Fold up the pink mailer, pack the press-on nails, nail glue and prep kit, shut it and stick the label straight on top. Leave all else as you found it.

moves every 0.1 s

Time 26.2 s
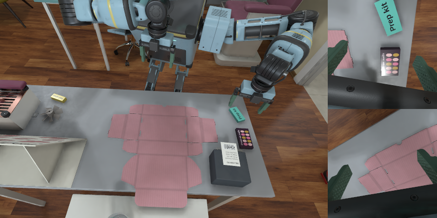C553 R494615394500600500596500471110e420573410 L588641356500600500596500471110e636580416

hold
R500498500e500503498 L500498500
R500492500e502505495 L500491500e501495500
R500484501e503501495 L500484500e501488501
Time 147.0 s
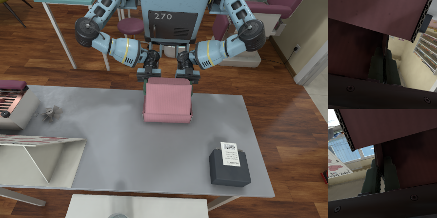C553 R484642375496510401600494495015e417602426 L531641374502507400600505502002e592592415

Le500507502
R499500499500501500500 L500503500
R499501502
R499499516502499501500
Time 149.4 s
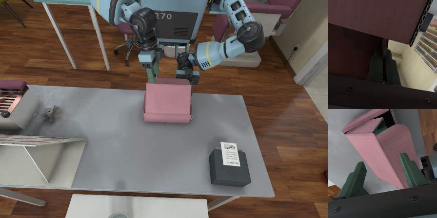C553 R496623380516598489520507598057e421547428 L531642374502507400600505502002e592594415

R552505502514484513500e572512473
R547511502512486510500e564517481
R540516502509490508500e555521487 L501502500502499499517
R528520501504495504500e538518492
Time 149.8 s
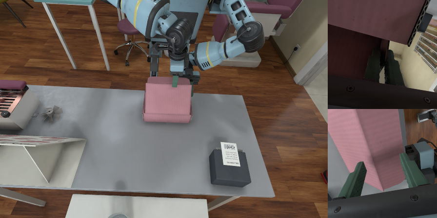C553 R515628382501600508502492600057e449554420 L531642374502508400600505503016e592594415

R518523501501498501500e522515496 Le505504501
R508516500
R503506500
R500503500500500500500
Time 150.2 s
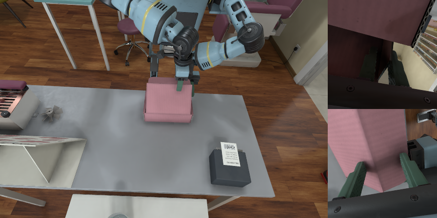C553 R518633382501600508501492600057e455559419 L531642374502508400600505503019e593595415

hold
hold
hold
Le504505502
L501500502
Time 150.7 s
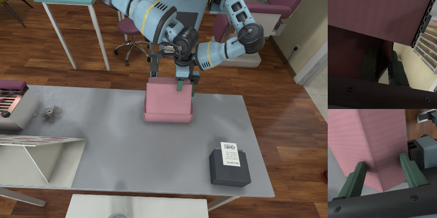C553 R518633382501600508501492600057e455559419 L531642374503508400600505503019e593596416

L503499515501502499500e512512505
L505497528503504497500e522517509
L516496524507510492500e543504514
R499501500 L525493512511517487481e558476516
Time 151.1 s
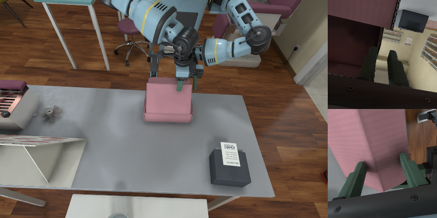C553 R518633382501600508501492600057e455559419 L535641383492517402600496492019e604600420

L525492503513520485500e558455517
L520491498514521485500e553454523
L515490493515521484500e547456527
L512490491515521484500e537462528
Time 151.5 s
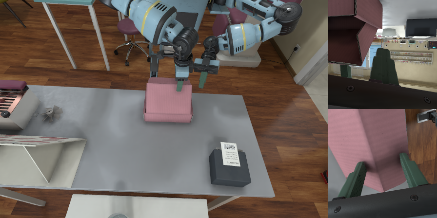C553 R518634382501600508501492600057e455559418 L544637382471542414589479459000e628581430

L507492488514521486500e525467523
L503496484514522486500e513471515
L499502480513522488500e500474504
Re500501499 L495505478512522490500e483464493
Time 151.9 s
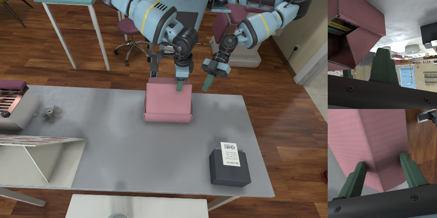C553 R518634382501600508501492600057e455559419 L546637374457565438565475429000e634568437

L494505483509517493500
L496500488505509496500
L498503494504505497500
L498503495503505498500
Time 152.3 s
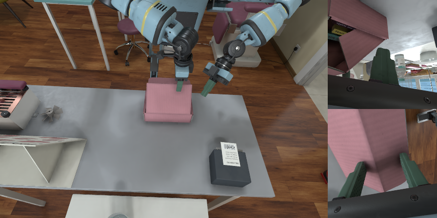C553 R518634382501600508501492600057e455559418 L544637369453573450553478418000e624554433

L498503495503505498500
L500503494503505497500e480484495
L499502494503505497500e486492496
L499502494502504498500e490497496
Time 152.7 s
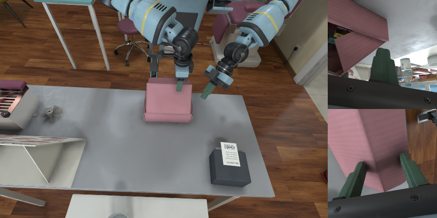C553 R518634382501600508501492600057e455559418 L544638367452576457546480413000e616548430

L499501493502504498500
L498502493503505497500e497504496
L497503491504508496500e509525494
L497504487505511496500e513539492
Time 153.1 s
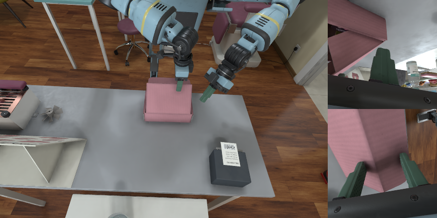C553 R518633382501600508501492600057e455559418 L543639363452581466536482408000e616552428

L499506486506512495500
L498504485506512495500
L495505483507513494500
L494507481508515493500
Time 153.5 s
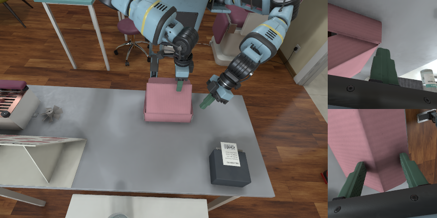C553 R518633382501600508501492600057e455559418 L542641355454587484516491402000e613566423

L491509480508516492500
L478515484507513494500
L464521490504509496500
L457524496502504498500e450520490
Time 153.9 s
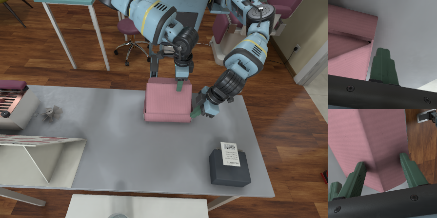C553 R518634382501600508501492600057e455559418 L530649349459591501498500400000e592577414

L458524500e459516495
L472522505
L488518510
L497509507
